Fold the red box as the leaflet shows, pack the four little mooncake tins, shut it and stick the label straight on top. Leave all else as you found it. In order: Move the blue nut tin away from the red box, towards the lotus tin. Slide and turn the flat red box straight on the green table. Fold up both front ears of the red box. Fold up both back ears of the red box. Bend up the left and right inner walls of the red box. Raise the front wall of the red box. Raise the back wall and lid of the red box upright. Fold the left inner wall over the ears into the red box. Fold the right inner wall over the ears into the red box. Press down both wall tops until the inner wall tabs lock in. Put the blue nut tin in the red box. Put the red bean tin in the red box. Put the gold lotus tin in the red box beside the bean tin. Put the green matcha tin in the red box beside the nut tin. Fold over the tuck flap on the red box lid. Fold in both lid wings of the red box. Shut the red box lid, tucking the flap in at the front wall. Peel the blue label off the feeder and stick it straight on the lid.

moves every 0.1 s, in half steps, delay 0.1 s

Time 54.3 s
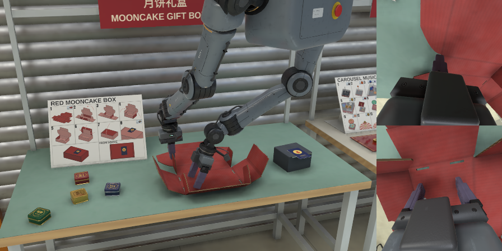C523 R507695570464593490475500597080e602594578 L484687608505600501597495525000e512584536

L510474463500500500500
L511474454503500499500
L516478443506500502500
L521484435508500503500
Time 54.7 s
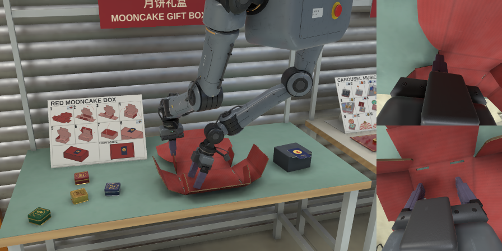C523 R507695570464593490475500597080e602594578 L486680604504600504597495524000e517591524

L523492429511500502500
L524502427513500502500
L522514431513500502500
L522524438511500502500
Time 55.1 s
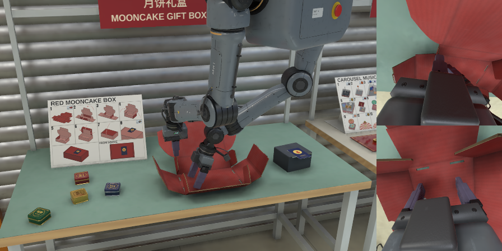C523 R507695570464593490475500597080e602594578 L490675591501599515597495523000e527596505

L520530448506500502500
L516530461503500499500
L512526479503500499500
R506510499 L505520492
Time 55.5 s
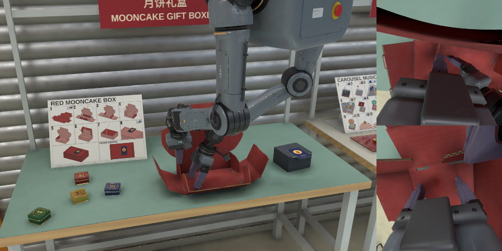C523 R507695570464593491475500597080e602594578 L493679581500598521597496523000e533597493

R518476505501500498500
R536436511501502496500 L502512501501500498500
R562416519502502489500
R590424523506500480500
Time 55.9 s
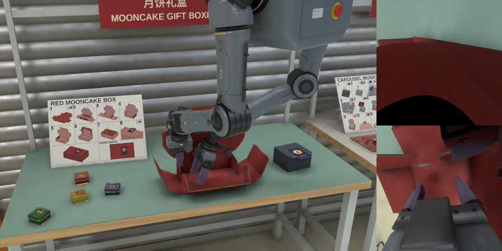C523 R511689571465593491475500597080e610596578 L493680579500598521597495523000e533597492

R607434523508500474500
R612438519507500471500
R613454495506500473500
R612476468507500476500
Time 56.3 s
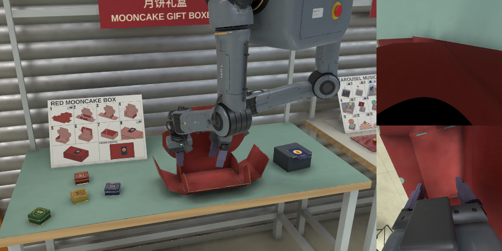C523 R532673575482598495475500597080e629597579 L493680579500598521597495523000e533597492

R608498452504500479500
R601514449505500482500
R567516463503500488500
R527508489
